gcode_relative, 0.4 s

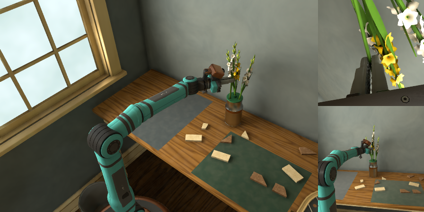R 728 -340 349, 61 -79 -7, 79 59 17, 5. Camera -494 -658 1281, 63 41 -66, 46 -88 -11

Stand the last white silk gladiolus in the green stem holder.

G91 G1 X12.4 Y4.3 Z-72.0 A0.0 B0.0 C0.0 S5.4
